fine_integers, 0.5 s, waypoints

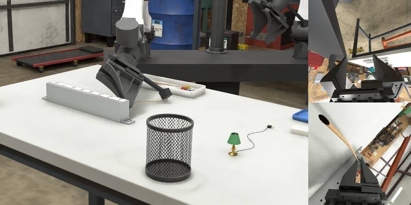R 716 -398 28, 90 -27 -35, 44 45 78, 8. L 269 68 110, 4 -62 -78, 97 21 -13, 75. Camera 1857 -494 389, -95 13 -30, 13 99 3
71587,-39798,2817,11597,15800,4576,818,26943,6764,10950,15942,20721,-6939,7500

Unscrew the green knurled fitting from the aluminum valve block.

71582,-39792,2821,9875,18930,-736,338,26935,6764,10953,15944,20727,-6931,7500
